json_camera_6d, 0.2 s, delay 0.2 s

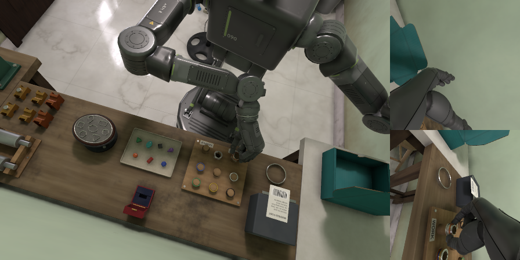R 136 80 670, -44 64 63, 67 70 -25, 12, tips 15 27 124, 15 65 125, 6 44 69, -10 41 62, -21 40 55. L 394 1 372, -85 39 -35, -39 -92 -7, 96, tips 15 12 123, 21 -106 124, 4 -106 125, -13 -107 122, -28 -104 102. Camera 685, 9 -38 -92
{"right": {"position": [0.136, 0.080, 0.670], "rotation": [0.598, -0.315, 0.737, 0.673, 0.697, -0.248], "gripper": 0.012, "thumb": [0.015, 0.027, 0.124], "index": [0.015, 0.065, 0.125], "middle": [0.006, 0.044, 0.069], "ring": [-0.010, 0.041, 0.062], "little": [-0.021, 0.040, 0.055]}, "left": {"position": [0.394, 0.001, 0.372], "rotation": [0.353, -0.078, -0.932, -0.395, -0.916, -0.073], "gripper": 0.096, "thumb": [0.015, 0.012, 0.123], "index": [0.021, -0.106, 0.124], "middle": [0.004, -0.106, 0.125], "ring": [-0.013, -0.107, 0.122], "little": [-0.028, -0.104, 0.102]}}

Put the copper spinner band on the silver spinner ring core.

{"right": {"position": [0.135, 0.081, 0.675], "rotation": [0.598, -0.315, 0.737, 0.673, 0.697, -0.249], "gripper": 0.000, "thumb": [0.015, 0.031, 0.123], "index": [0.015, 0.061, 0.125], "middle": [0.006, 0.044, 0.069], "ring": [-0.010, 0.041, 0.061], "little": [-0.021, 0.040, 0.055]}, "left": {"position": [0.394, 0.001, 0.372], "rotation": [0.352, -0.078, -0.933, -0.395, -0.916, -0.072], "gripper": 0.096, "thumb": [0.015, 0.012, 0.123], "index": [0.021, -0.106, 0.124], "middle": [0.004, -0.106, 0.125], "ring": [-0.013, -0.107, 0.122], "little": [-0.028, -0.104, 0.102]}}
